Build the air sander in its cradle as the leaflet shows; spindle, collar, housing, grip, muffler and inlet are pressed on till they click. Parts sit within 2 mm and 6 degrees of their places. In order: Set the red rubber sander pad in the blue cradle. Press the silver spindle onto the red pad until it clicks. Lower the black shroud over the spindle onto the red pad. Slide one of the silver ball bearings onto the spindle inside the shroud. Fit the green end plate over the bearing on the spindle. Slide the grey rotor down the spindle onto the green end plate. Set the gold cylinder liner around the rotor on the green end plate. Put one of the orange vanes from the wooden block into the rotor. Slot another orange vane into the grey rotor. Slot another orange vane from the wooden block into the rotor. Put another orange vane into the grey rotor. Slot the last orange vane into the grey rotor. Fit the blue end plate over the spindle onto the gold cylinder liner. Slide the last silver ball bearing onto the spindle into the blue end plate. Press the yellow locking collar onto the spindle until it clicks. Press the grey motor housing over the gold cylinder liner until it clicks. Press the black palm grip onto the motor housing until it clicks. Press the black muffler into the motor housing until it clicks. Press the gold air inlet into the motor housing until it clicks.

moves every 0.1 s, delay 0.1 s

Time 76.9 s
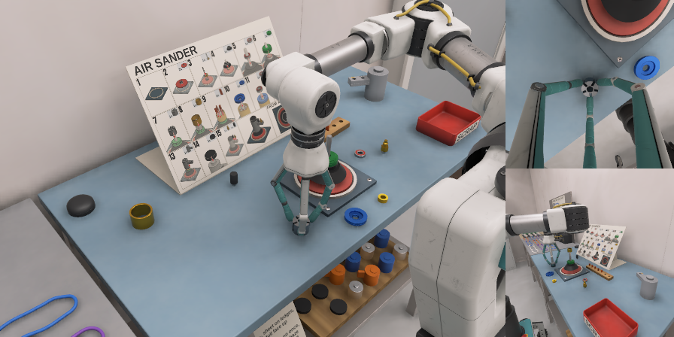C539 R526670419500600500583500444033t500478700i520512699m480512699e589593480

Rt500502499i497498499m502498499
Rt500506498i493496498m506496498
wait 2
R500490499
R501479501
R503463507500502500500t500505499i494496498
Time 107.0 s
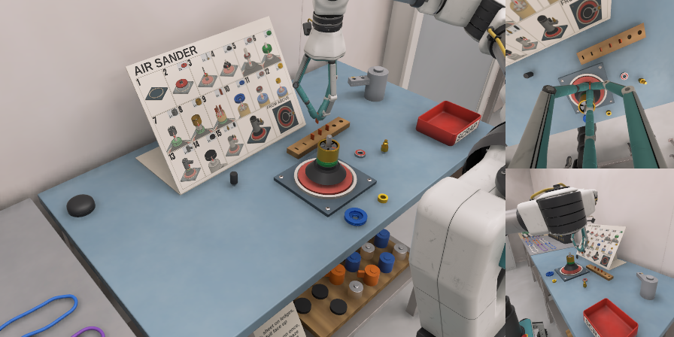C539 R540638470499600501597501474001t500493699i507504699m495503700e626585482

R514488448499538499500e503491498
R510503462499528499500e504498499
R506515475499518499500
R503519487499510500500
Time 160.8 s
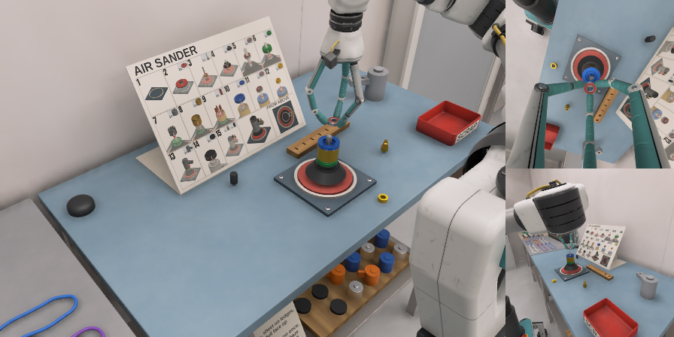C539 R543635458500600500441500581024t500483699i516509699m484510700e625586482

R498507496
R499505498
R500503498
Rt500504500i494497499m506496498
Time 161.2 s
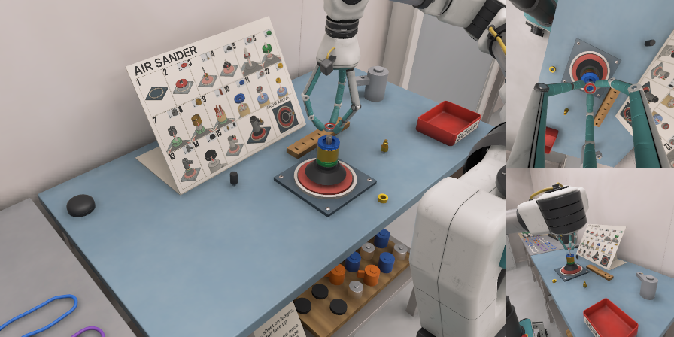C539 R543637458500600500441500581024t500483699i516509699m484510700e625587482

hold
R500500499
hold
hold
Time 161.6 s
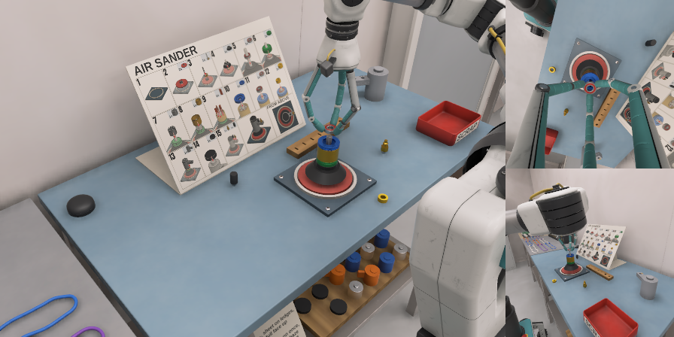C539 R543638458500600500441500581024t500483700i516510700m483509700e625588482

hold
R500503498
R501507498
R501510498
R500510498e505502499
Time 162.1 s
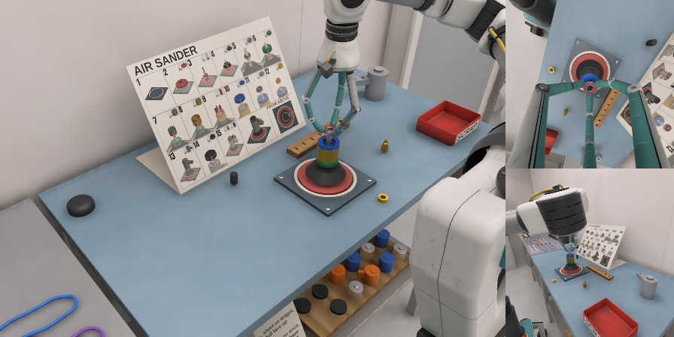C539 R543640458500600500441500581024t500483700i516510700m483509700e625589482

R500510498
R500509498
R500509498
R500507499
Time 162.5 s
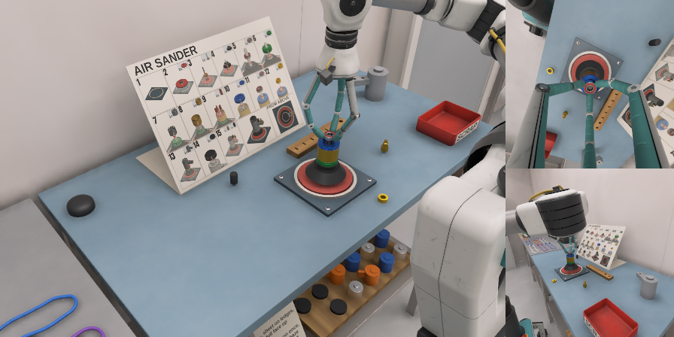C539 R543643457500600500441500581024t500483700i516510700m484510700e626589482

R500504499
Ri495496498m507498498
hold
hold
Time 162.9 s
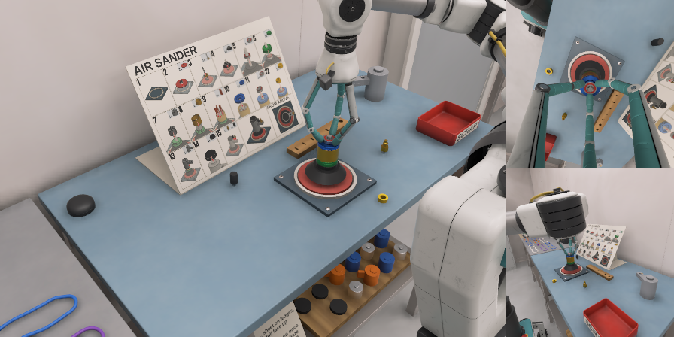C539 R543644457500600500441500581024t500483700i516509700m484510699e626590482

Ri494497498m505496498
hold
Rt500503499i495498498m504497498
Rt500501500i498499500m502500500
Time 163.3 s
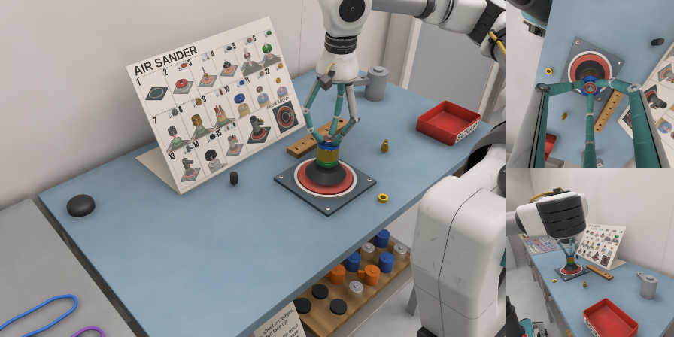C539 R543645457500600500441500581024t500483700i516509700m484510699e626590482

Rt500499500i501500500m500501500
Rt500499500i501500500m499501500
Rt500498500i502501500m498501500
Rt500497500i502501500m498501500
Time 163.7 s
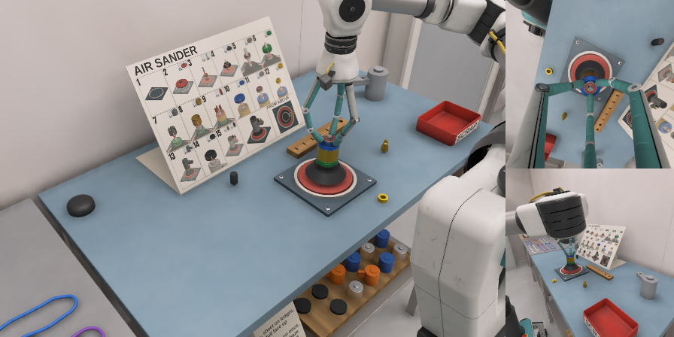C539 R543645458500600500441500581027t500481700i518510700m483511699e626590482

Rt500496500i503502500m497502500
Rt500496500i502501500m498501500
Rm498500500
hold
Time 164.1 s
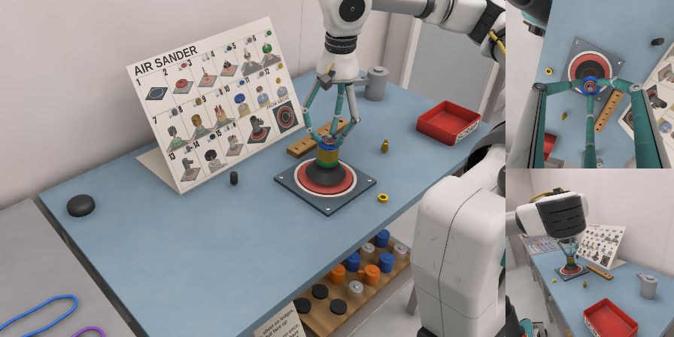C539 R543645458500600500441500581034t500476700i521511700m481513699e626590482

hold
Ri499500500
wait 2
R500490498
R501482498
R504476496
R510477493
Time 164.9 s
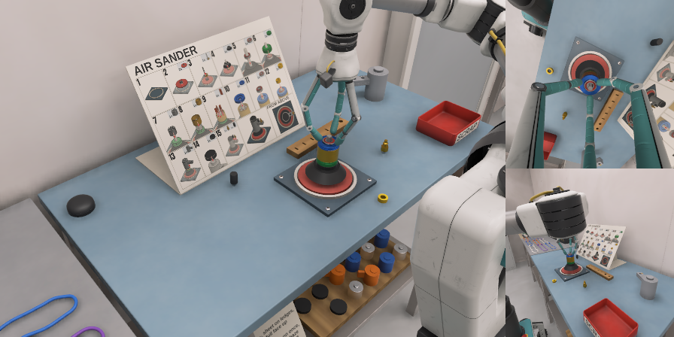C539 R544641457500600500441500581034t500476700i520511700m480512699e626588482

R522486486500502500500
R533498480500503500500
R543513475500504500500
R548525472500504500500
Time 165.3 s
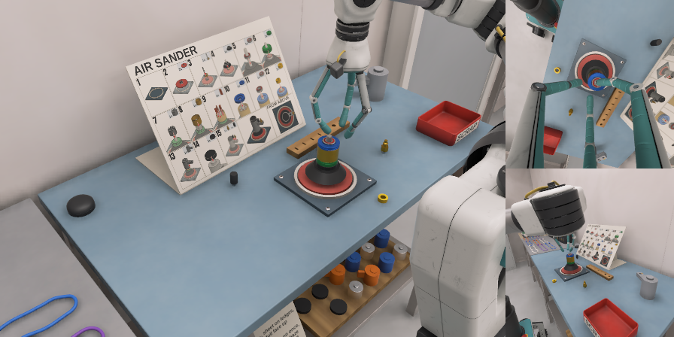C539 R552639453500600500443500582034t500476700i520511700m480512699e634588481

R548536472500504500500
R546542473500504499500
R540546476500504499500e545516483
R532547480
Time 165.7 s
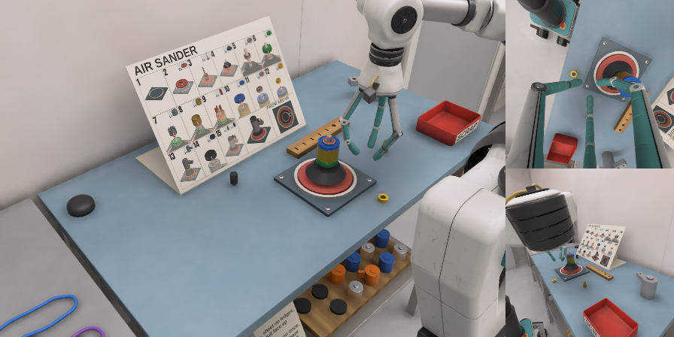C539 R566650446499600500446499584034t500476700i520511700m480512699e648594477

R522542485
R513534490499501500500
R506525494
R503518497
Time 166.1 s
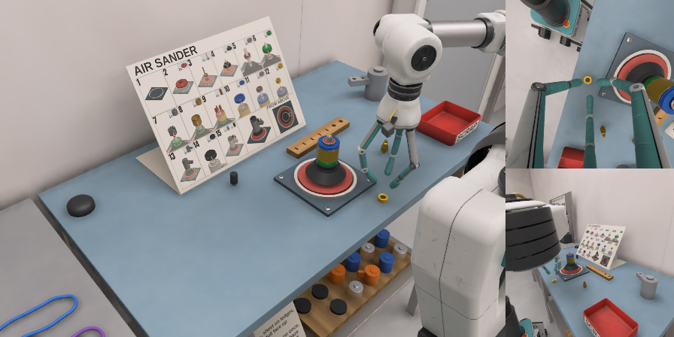C539 R573663442500600500448500586034t500476700i520511700m480512699e655598474

R501511498
R500507498
R500504498
R500503499
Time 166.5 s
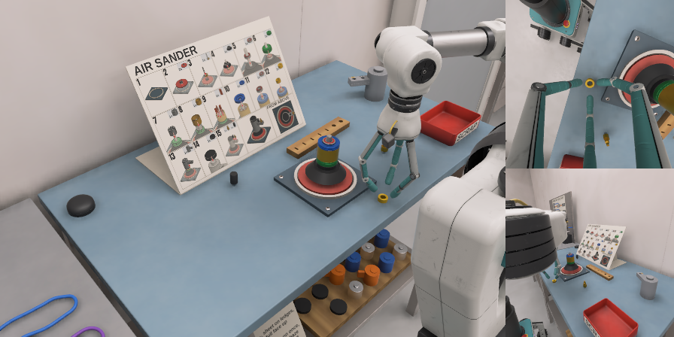C539 R574667441500600500448500586034t500476700i520511700m480512699e656599474

hold
hold
hold
R499499498
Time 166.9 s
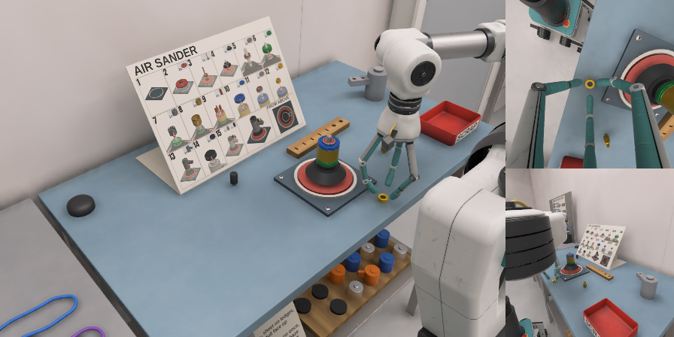C539 R574668442500600500448500586034t500476700i520511700m480512699e656599473

hold
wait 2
R500506498
R500512498
R500516498
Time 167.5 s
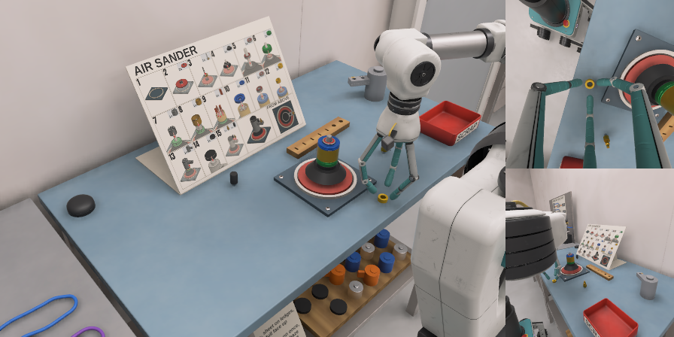C539 R573669442500600500448500586034t500476700i520511700m480512699e656600474

R499514499
R499509499
hold
hold
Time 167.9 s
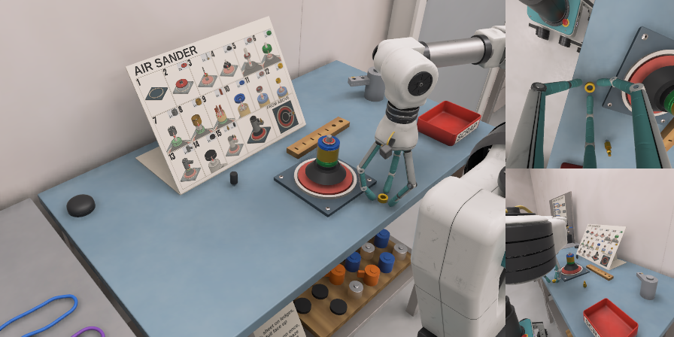C539 R573673441500600499448500586034t500476700i520511700m480512699e656601474

Rt500504500i497498500m502498500
Rt500506500i495497500m504497500
Rt500506500i495497500
Rt500506500i495497500m504498500
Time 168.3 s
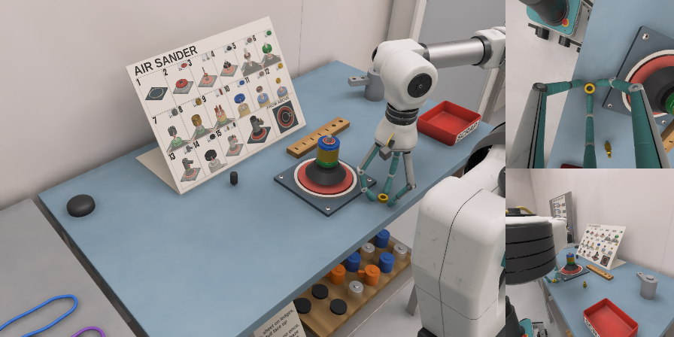C539 R573673442500600500448500586026t500481700i517509700m483510699e656601474

Rt500506500i495497500m504498500
Rt500506500i495497500m504498500
Rt500502499i498499499m501499500
Rt500505498i493496497m506496498
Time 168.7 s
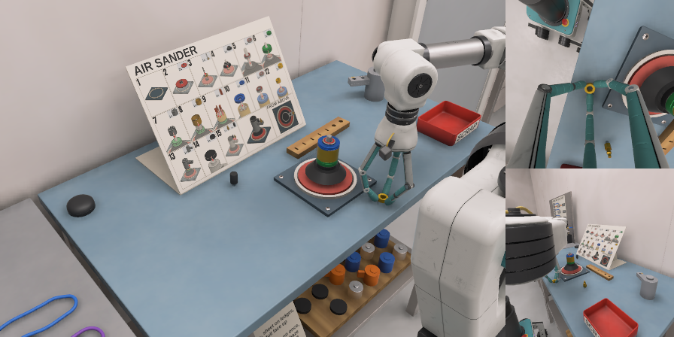C539 R573673441500600500448500586019t500486701i513507701m485509700e656601474

Rt500508496i489494495m510494496
Rt500508497i490494496
hold
Rm509495497
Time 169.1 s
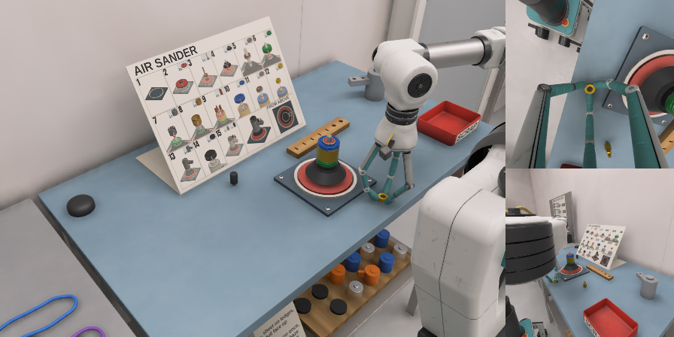C539 R573673442500600500448500586017t500487699i512507699m486508699e656601474

hold
R500498498
R499489499
R498477500500501500500
R492461503501503500500
R486448506500505500500e487481505
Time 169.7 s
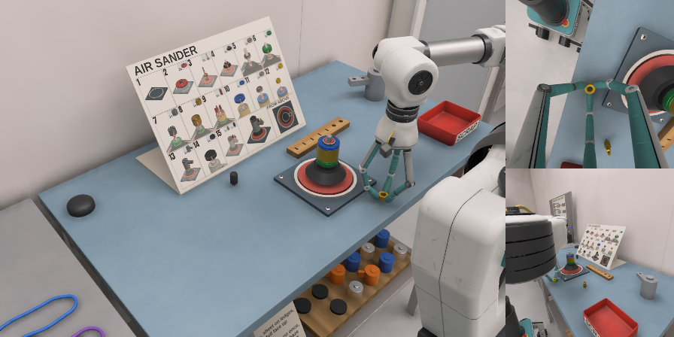C539 R573669442500600500449500586017t500487699i512507699m486509700e655600474

R476440511500507500500
R469438515500510500500
R462440519500512499500
R457444521500514499500
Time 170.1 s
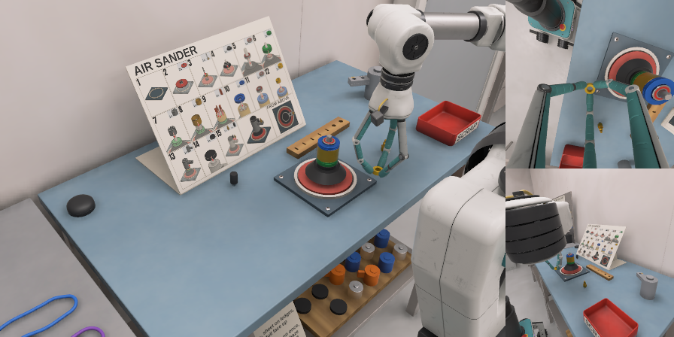C539 R564649447500600500458500591017t500487699i512507699m486509699e645592478

R453450523500516500500
R452458524501516500500e456480509
R457471522501515500500e463483506
R464485518501512500500t500506499i491494497m510495497
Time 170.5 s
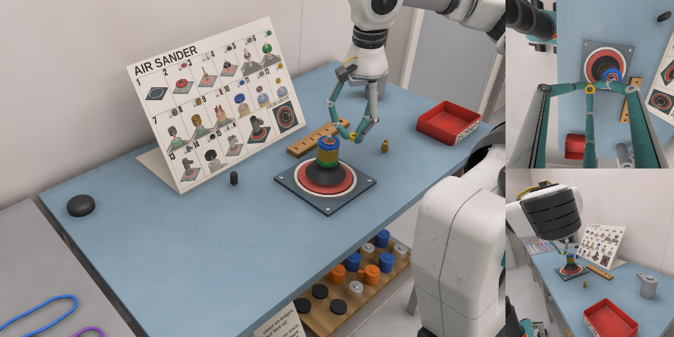C539 R551636453500600499472501596017t500487699i512507699m486509699e630586481

R476497511
R487505506501504501500
R495508502
R498507500
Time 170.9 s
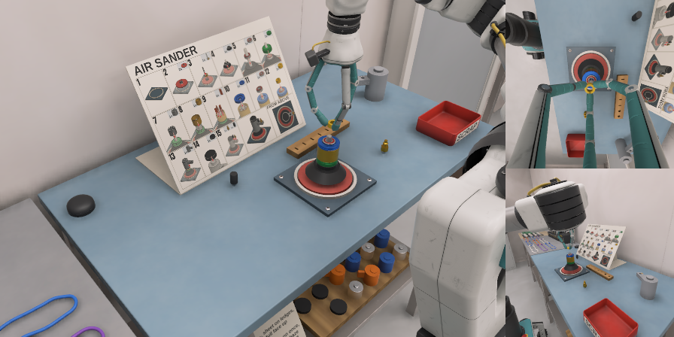C539 R543635457500600500480500598017t500486700i513507700m486509699e625585482

R499505499
R499503498
R500502498
hold
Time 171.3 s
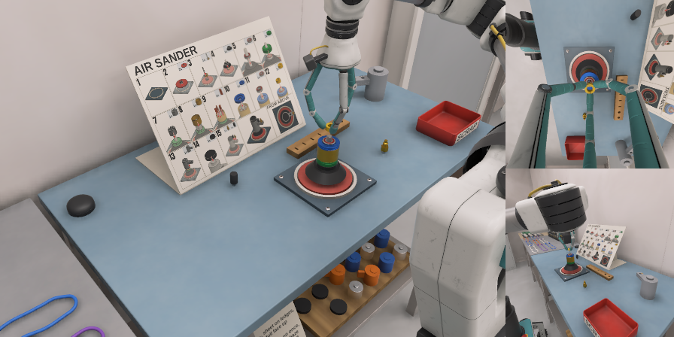C539 R543637458500600500481500598017t500486700i513507700m486509699e625586482

hold
hold
R499503498
R499507497
R499509497
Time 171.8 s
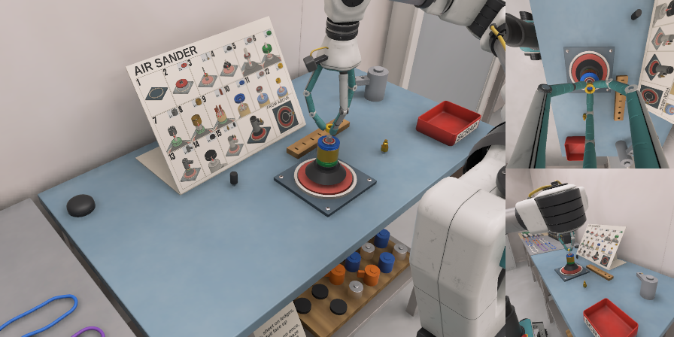C539 R543638458500600500481500598017t500486700i513507700m486509699e625587482

R500510498
R500510498
R500510498
R500509498
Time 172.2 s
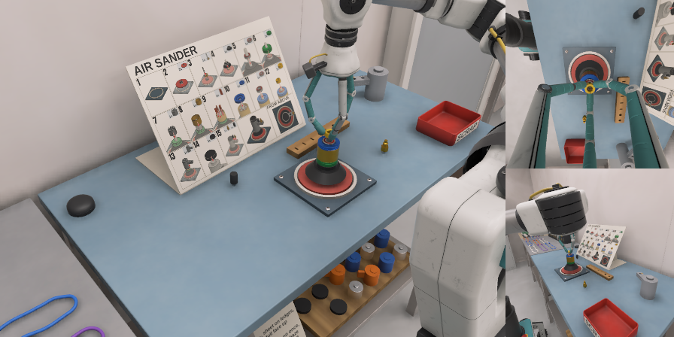C539 R543642457500600500480500598017t500486700i513507700m486509699e626588482

R500508499
R500507499500500500500
R500507499
hold
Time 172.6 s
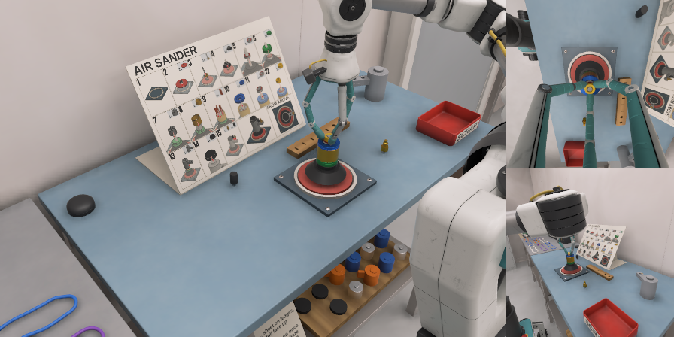C539 R543644457500600500480500598017t500486700i513507700m486509699e626589482

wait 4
R500504499
hold
R500499499i491495497m509494496
R500495499
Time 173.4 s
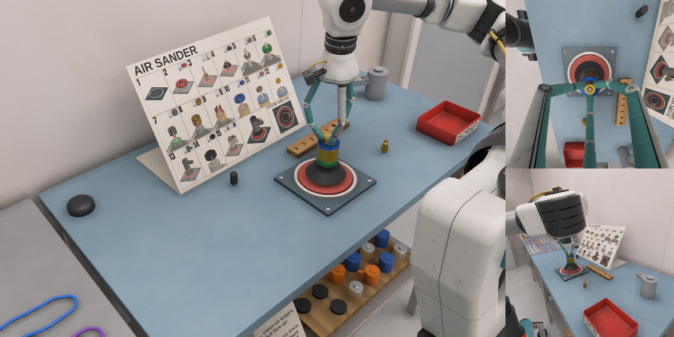C539 R543644457500600500480500598017t500486700i512507699m486509699e626589482

R500494499
hold
R500496498
hold
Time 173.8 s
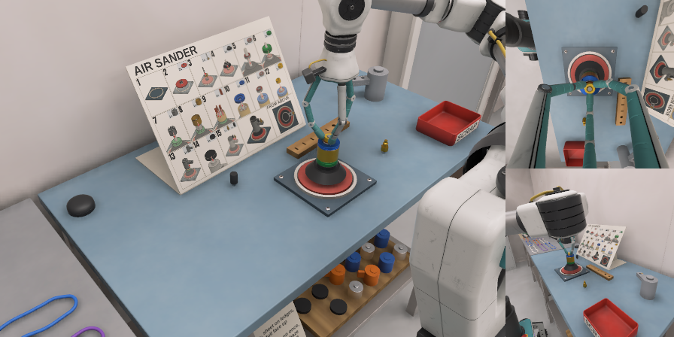C539 R543644457500600500480500598017t500486700i513507700m486508699e626589482

hold
R500498498t500504498i495497498m505497498
R500499498t500501500i499500500m501500500
Rt500499500i501500500m499500500
Rt500498500i501501500m499501500
Rt500498500i502501500m498501500
Rt500497500i502501500m498501500
Rt500495500i503502500m496502500
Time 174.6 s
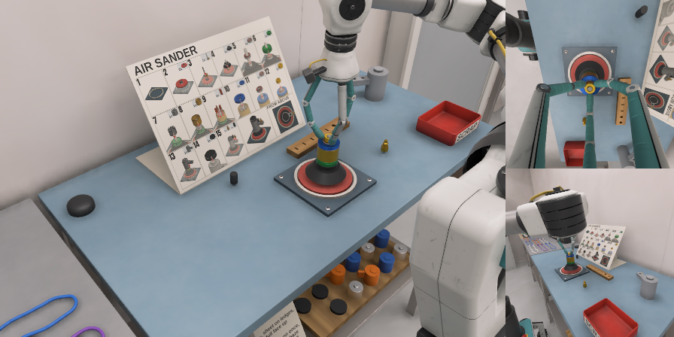C539 R543643457500600500480500598023t500483700i515508700m484510699e626589482

Rt500496500m498501500
Rm500499500
Rm501499500
R500498499
R500491499
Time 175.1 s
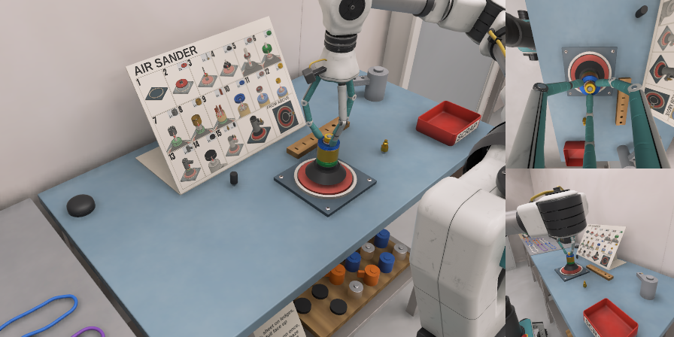C539 R543643457500600500480500598028t500479700i518510700m482510699e626589482

R501483500t500498499i502501499m498501500
R505477508500501500500t500493499i507504499m493504500
R511477519t500488500i511507500m489507501e517491496
R519480537500503500500t500484500i514509500m486509500
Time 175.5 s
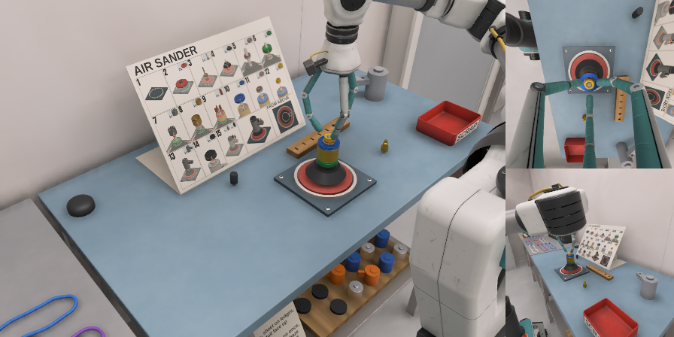C539 R544638460500600500481500598042t500472699i524513699m476513699e627587482

R527484552500504500500t500486500i513508500m487507500
R532488561500505500500i508505500
R535491565500505500500m496502500
R535494566500505499500
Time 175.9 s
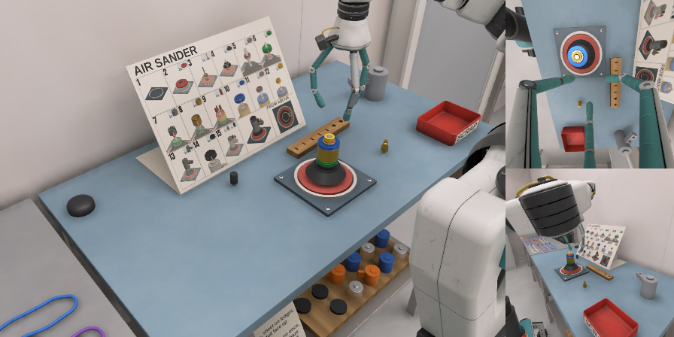C539 R553634478499600499486501599070t500458699i536521699m464520699e638587480

R535497567501505499500
R535499568501505499500
R536500568501505500500e518503494
R536501567501505500500e514501495
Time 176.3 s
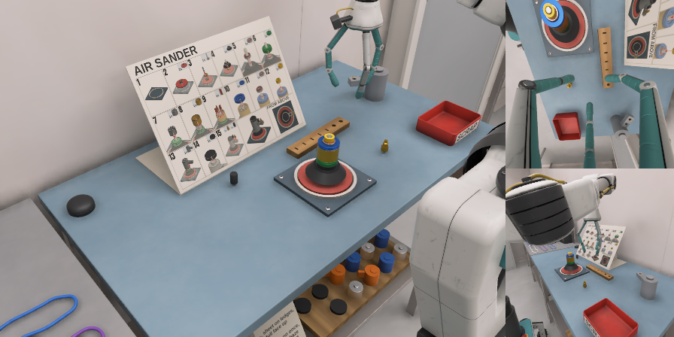C539 R563633500500600499491501600070t500458699i536521700m464521700e645589478

R536503567501505500500e510499496
R535504567502505500500
R535505567502505500500
R536507567502505499500
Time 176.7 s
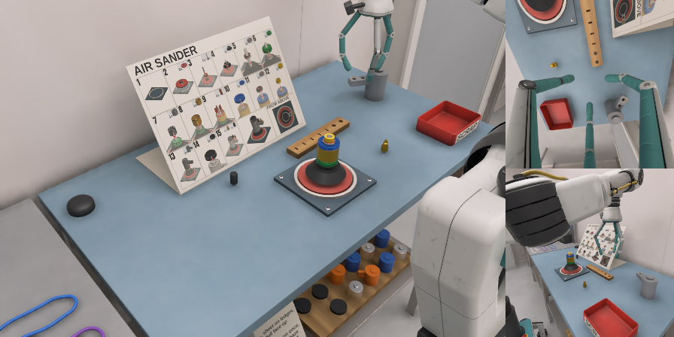C539 R574635522499600499497501600070t500458699i536521700m464521700e647589477

R535508567501505499500
R534511566501505499500
R533513563501505500500
R529515553502504500500
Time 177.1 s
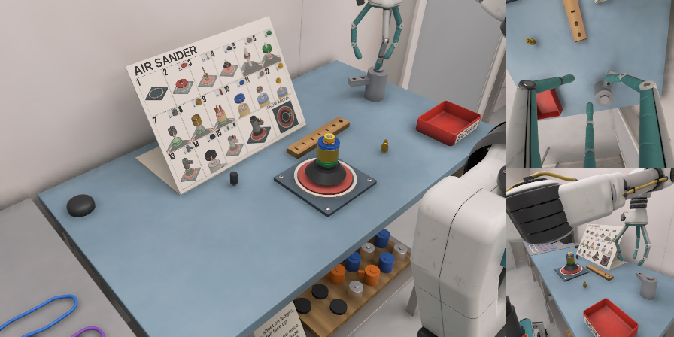C539 R585639544500600498502502600070t500458699i536521700m464521700e641588479

R523516541502503500500
R514515527502502499500
R508514515
R503511506
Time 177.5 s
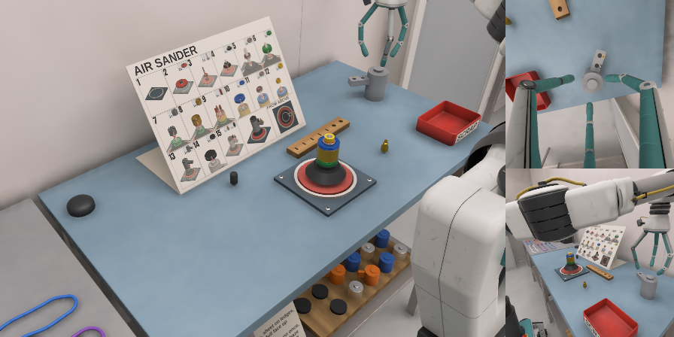C539 R591644556500600499505501600070t500458699i536521700m464521700e636589480

R501508501
R501505499
R500503498
hold
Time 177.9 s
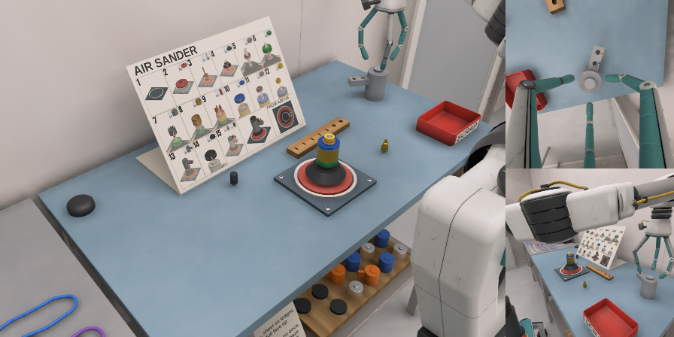C539 R591647557500600500505500600070t500458699i536521700m464521700e636590480

hold
hold
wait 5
R499505498
R499513498
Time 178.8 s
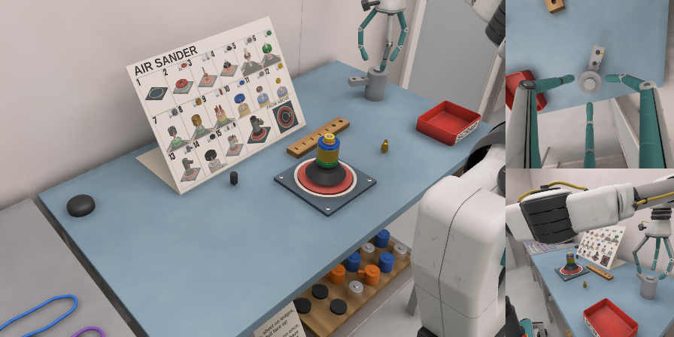C539 R591648557500600500505500600070t500458699i536521700m464521700e637590480

R500522498
R500527498
R500525497
R500519497
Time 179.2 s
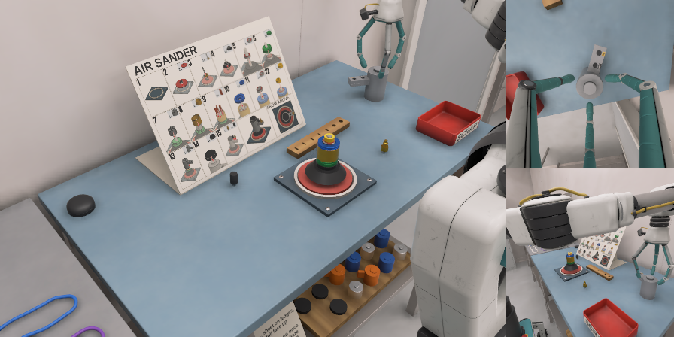C539 R591655557500600500505500600070t500458699i536521700m464521700e638594480

hold
R500504498
hold
Rt500502500i498498500m503499500
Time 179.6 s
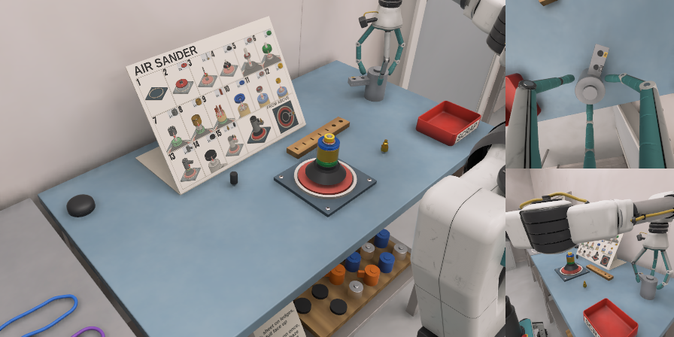C539 R591658556500600500505500600070t500458699i536521700m464521700e638595480

Rt500505500i496497500m504498500
Rm504497500
Rt500505500i496498500m504497500
Rt500505500i495498500m504497500
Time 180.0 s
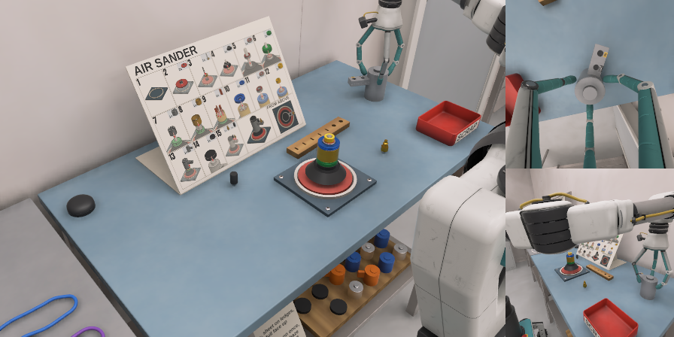C539 R591658556500600500505500600059t500464699i531518700m469518700e638595480

Ri495498500m505498500
Rt500505500i495497500m505498500
Rt500502500i497498499m504498499
Rt500506499i491495498m509495498
Rt500510497i486492496m514492496
Rt500511497i485491496m515491496
Ri485492496
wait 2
R499489497500501500500
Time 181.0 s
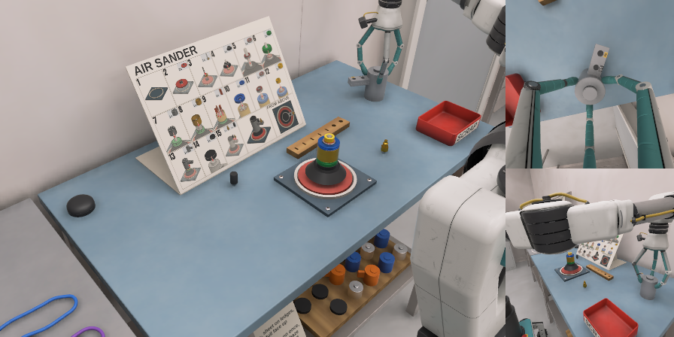C539 R591658556500600500505500600053t500468699i529517699m471516699e638595480

R498478493500504500500
R492466482500512500500
R485458469500521500500
R478455456500531500500
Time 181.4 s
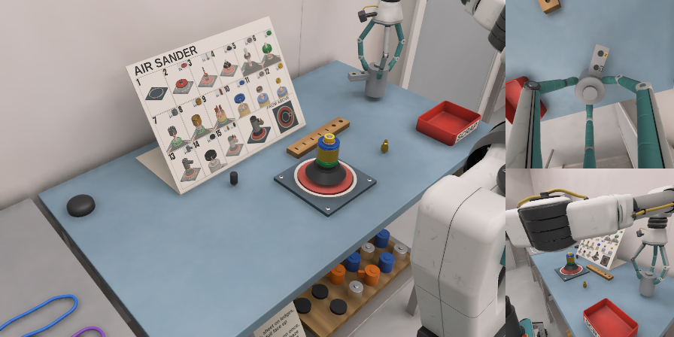C539 R589651553500600500516500599053t500468699i529517699m471516699e640592479

R474458448500538500500
R472462443500543500500
R471467440500545500500e510493496
R470470438500546501500e508493497
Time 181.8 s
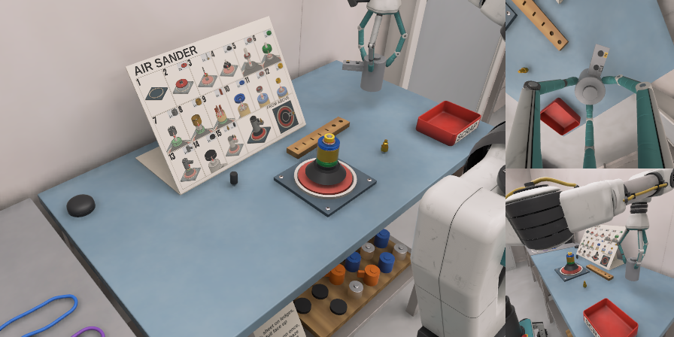C539 R581639536500600501556499583053t500468699i529517699m471516699e645590478

R470473437499547501500e506494497
R469475436499548501500e501494499
R469476436499548500500
R468478436499548500500
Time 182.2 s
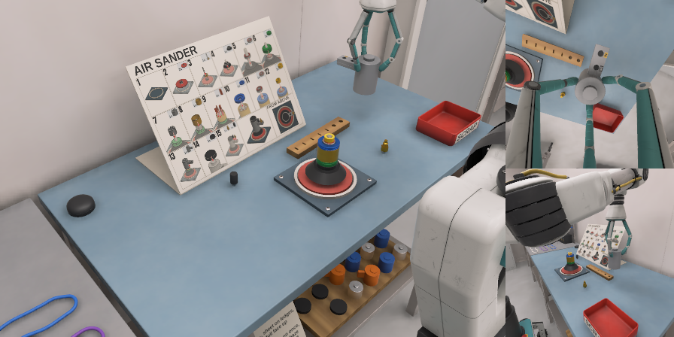C539 R571631516500600501589500545053t500468699i529517699m471516699e646588477

R468479436499548500500
R468481436499548500500m515493496
R469482436499549501500
R469484435499549500500
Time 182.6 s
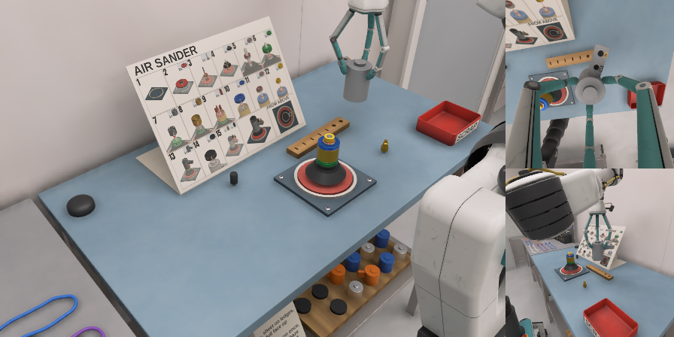C539 R560625494500600500599500487053t500468699i529517699m471517699e642585478

R469486436500549500500
R468487436500548500500
R469489436500548500500e483465497
R470492438499547500500e483463496
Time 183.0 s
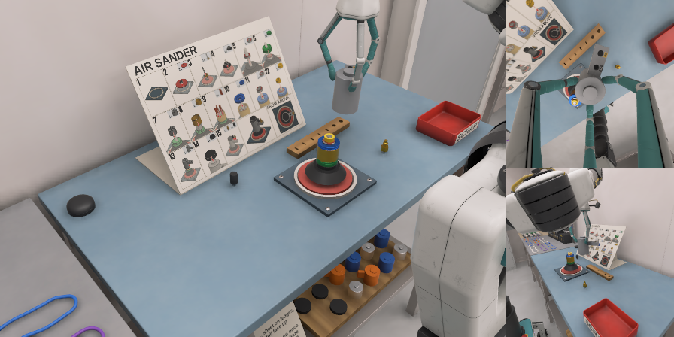C539 R550621474500600501579500439053t500468699i529517699m471517699e634581479

R473495442499544500500e483467496
R477500452499537500500e481482499
R483505464499528500500e485491500
R490509477500518500500
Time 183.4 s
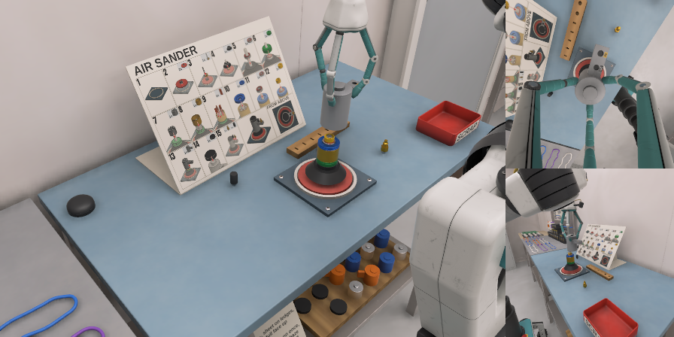C539 R544622460500600500553500415053t500468699i529517699m471517699e627572478

R495510487
R498508494
R500506497
R500504499
